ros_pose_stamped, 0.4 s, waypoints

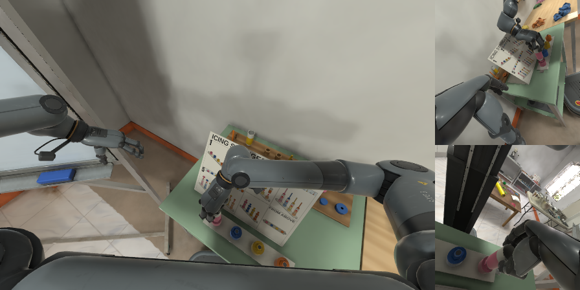R 289 19 145, 0 -1 -100, -71 71 -1, 28, tips 16 24 123, 25 68 124, 6 67 124, -13 42 57. L 419 350 253, 0 0 -100, -34 94 0, 96, tips 17 12 122, 29 -106 123, 6 -107 125, -13 -40 66. Base. Camera 125 5 723, 61 3 -79, 5 -100 0
right_pose: {position: {x: 0.2889, y: 0.0186, z: 0.1447}, orientation: {x: 0.382, y: -0.924, z: 0.004, w: 0.000}}
right_gripper: {position: 0.0276}
right_thumb: {thumb_x: 0.0164, thumb_y: 0.0236, thumb_z: 0.1233}
right_index: {index_x: 0.0254, index_y: 0.0680, index_z: 0.1242}
right_middle: {middle_x: 0.0056, middle_y: 0.0675, middle_z: 0.1245}
right_ring: {ring_x: -0.0135, ring_y: 0.0420, ring_z: 0.0567}
left_pose: {position: {x: 0.4194, y: 0.3497, z: 0.2532}, orientation: {x: -0.174, y: 0.985, z: -0.002, w: 0.000}}
left_gripper: {position: 0.0960}
left_thumb: {thumb_x: 0.0168, thumb_y: 0.0125, thumb_z: 0.1219}
left_index: {index_x: 0.0290, index_y: -0.1058, index_z: 0.1235}
left_middle: {middle_x: 0.0056, middle_y: -0.1071, middle_z: 0.1247}
left_ring: {ring_x: -0.0131, ring_y: -0.0400, ring_z: 0.0664}
base: {forward: 0.0000, left: 0.0000, turn_left: 0.000}

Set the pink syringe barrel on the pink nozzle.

right_pose: {position: {x: 0.2885, y: 0.0188, z: 0.1415}, orientation: {x: -0.054, y: -0.999, z: 0.001, w: -0.001}}
right_gripper: {position: 0.0127}
right_thumb: {thumb_x: 0.0186, thumb_y: 0.0424, thumb_z: 0.1184}
right_index: {index_x: 0.0245, index_y: 0.0600, index_z: 0.1221}
right_middle: {middle_x: 0.0056, middle_y: 0.0584, middle_z: 0.1211}
right_ring: {ring_x: -0.0132, ring_y: 0.0412, ring_z: 0.0571}
left_pose: {position: {x: 0.4195, y: 0.3493, z: 0.2535}, orientation: {x: -0.174, y: 0.985, z: -0.002, w: 0.000}}
left_thumb: {thumb_x: 0.0169, thumb_y: 0.0128, thumb_z: 0.1224}
left_index: {index_x: 0.0289, index_y: -0.1062, index_z: 0.1239}
left_middle: {middle_x: 0.0056, middle_y: -0.1073, middle_z: 0.1247}
left_ring: {ring_x: -0.0133, ring_y: -0.0403, ring_z: 0.0660}
